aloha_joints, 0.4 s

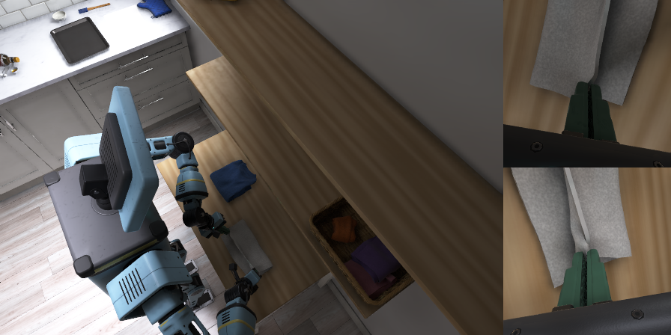R joints 31 79 -75 128 10 -32 -12, 311 -299 844, 53 30 -79, 82 3 57, 3. L joints 71 7 -112 111 22 -75 28, 303 -80 845, 46 -28 -84, -88 -3 -47, 2. Torso joints 517. Base. Camera 158 -553 2236, 26 43 -87, 85 -53 -1
[1.240, 0.116, -1.954, 1.929, 0.390, -1.318, 0.491, 0.02, 0.548, 1.376, -1.303, 2.232, 0.181, -0.551, -0.208, 0.03, 0.517, 0.000, 0.000, 0.000]

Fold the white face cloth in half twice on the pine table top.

[1.230, 0.113, -1.960, 1.933, 0.378, -1.327, 0.499, 0.00, 0.531, 1.381, -1.302, 2.238, 0.151, -0.549, -0.187, 0.01, 0.517, 0.000, 0.000, 0.000]
